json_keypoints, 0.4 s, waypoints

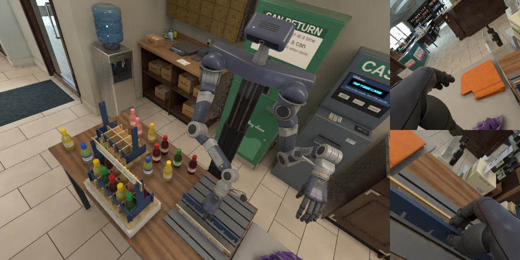R 531 117 87, 0 0 -100, 98 -17 0, 1, tips 15 41 125, 24 56 125, 6 56 126, -10 40 58, -21 40 53. L 424 411 347, 24 1 -97, -97 -4 -24, 96, tips 15 12 123, 21 -106 124, 4 -106 125, -13 -107 122, -28 -104 102. Base. Camera 983 122 1013, -69 -27 -67, -48 86 15
{"right": {"points": [530.6, 117.0, 207.0, 521.0, 119.1, 87.0, 541.3, 115.5, 87.1], "thumb": [14.7, 40.6, 124.5], "index": [23.9, 56.1, 125.3], "middle": [6.4, 56.2, 125.7], "ring": [-10.2, 40.4, 57.9], "little": [-21.4, 40.4, 52.8]}, "left": {"points": [395.1, 410.3, 463.1, 367.8, 409.0, 332.6, 480.3, 413.4, 360.6], "thumb": [15.0, 12.0, 123.1], "index": [21.1, -105.7, 124.2], "middle": [4.0, -106.2, 125.3], "ring": [-12.5, -106.9, 121.5], "little": [-28.1, -104.4, 102.2]}, "base": [0.0, 0.0, 0.000]}

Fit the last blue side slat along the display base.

{"right": {"points": [530.7, 117.4, 238.7, 521.5, 119.4, 118.7, 541.2, 115.9, 118.7], "thumb": [17.7, 62.4, 115.5], "index": [22.0, 46.7, 121.7], "middle": [5.5, 45.6, 120.9], "ring": [-10.0, 42.2, 56.0], "little": [-21.3, 41.2, 51.0]}, "left": {"points": [394.9, 410.0, 463.2, 367.6, 408.9, 332.8, 480.1, 413.2, 360.8]}}
